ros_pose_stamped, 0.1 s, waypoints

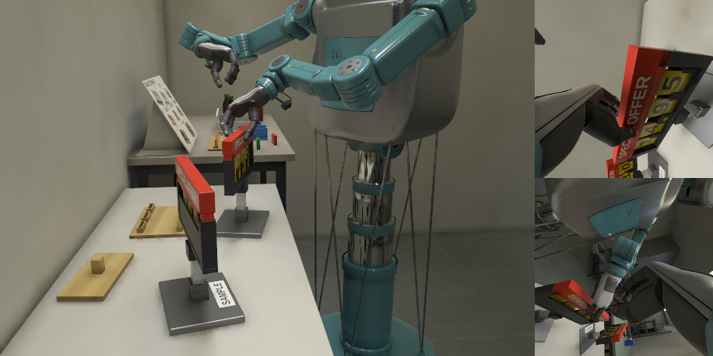R 380 -215 1133, 34 54 -77, -47 81 36, 18, tips 15 31 124, 21 63 125, 4 64 126. L 417 -89 1000, 46 47 -75, -70 71 2, 18, tips 14 -30 124, 20 -63 125, 4 -63 126. Base. Camera 1072 930 1216, -57 -78 -26, -81 59 -1
right_pose: {position: {x: 0.3796, y: -0.2154, z: 1.1329}, orientation: {x: -0.191, y: 0.921, z: 0.243, w: 0.237}}
right_gripper: {position: 0.0178}
right_thumb: {thumb_x: 0.0148, thumb_y: 0.0307, thumb_z: 0.1243}
right_index: {index_x: 0.0207, index_y: 0.0634, index_z: 0.1253}
right_middle: {middle_x: 0.0039, middle_y: 0.0636, middle_z: 0.1256}
left_pose: {position: {x: 0.4173, y: -0.0889, z: 1.0003}, orientation: {x: -0.352, y: 0.868, z: 0.141, w: 0.321}}
left_gripper: {position: 0.0178}
left_thumb: {thumb_x: 0.0145, thumb_y: -0.0304, thumb_z: 0.1240}
left_index: {index_x: 0.0204, index_y: -0.0630, index_z: 0.1248}
left_middle: {middle_x: 0.0037, middle_y: -0.0634, middle_z: 0.1256}
base: {forward: 0.0000, left: 0.0000, turn_left: 0.000}

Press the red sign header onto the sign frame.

right_pose: {position: {x: 0.3797, y: -0.2151, z: 1.1320}, orientation: {x: -0.195, y: 0.921, z: 0.241, w: 0.234}}
right_gripper: {position: 0.0180}
right_thumb: {thumb_x: 0.0148, thumb_y: 0.0308, thumb_z: 0.1243}
right_middle: {middle_x: 0.0040, middle_y: 0.0634, middle_z: 0.1256}
left_pose: {position: {x: 0.4170, y: -0.0888, z: 1.0003}, orientation: {x: -0.352, y: 0.869, z: 0.138, w: 0.318}}
left_gripper: {position: 0.0220}
left_thumb: {thumb_x: 0.0144, thumb_y: -0.0280, thumb_z: 0.1243}
left_index: {index_x: 0.0195, index_y: -0.0658, index_z: 0.1250}
left_middle: {middle_x: 0.0038, middle_y: -0.0661, middle_z: 0.1260}
base: {forward: 0.0003, left: 0.0005, turn_left: 0.000}
